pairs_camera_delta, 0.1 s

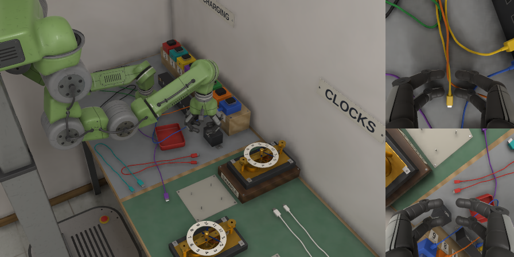R 36 4 1503, 0 73 68, -100 -6 7, 21, tips 18 -18 131, 18 18 131, -18 18 130, -18 -18 130. L -187 -66 1793, 0 58 82, 100 -3 3, 16, tips 19 16 130, 18 -16 131, -18 -16 131, -18 16 130. Base. Camera 1966, -1 -74 -68

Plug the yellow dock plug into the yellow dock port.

R: position x=+0 y=+0 z=+0 index index_x=+0 index_y=+0 index_z=+0 middle middle_x=+0 middle_y=+0 middle_z=+0 ring ring_x=+0 ring_y=+0 ring_z=+0 | L: position x=+0 y=+1 z=+1 grip=-2 thumb thumb_x=+0 thumb_y=-3 thumb_z=+0 index index_x=+0 index_y=+3 index_z=+0 middle middle_x=+0 middle_y=+3 middle_z=+0 ring ring_x=+0 ring_y=-2 ring_z=+0 | base forward=+0 left=+0 turn_left=+0.0
